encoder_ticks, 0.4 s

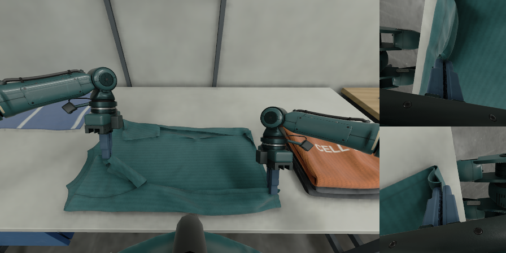R joints 75 46 -94 92 108 -103 -44, 351 -241 875, -63 1 -78, -78 0 63, 3. L joints 90 42 -97 84 110 -106 -47, 421 242 952, -51 3 -86, 86 0 -51, 2. Torso joints 400. Base. Head 0 42. Camera 113 0 1335, 74 0 -67, 0 -100 0
2902,2577,979,3090,3271,878,1552,3,3067,2525,942,3008,3298,839,1519,2,400,0,0,2048,2048,2525

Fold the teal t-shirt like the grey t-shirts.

2891,2549,976,3034,3274,866,1526,1,3027,2458,935,2874,3272,841,1447,0,400,0,0,2048,2048,2523
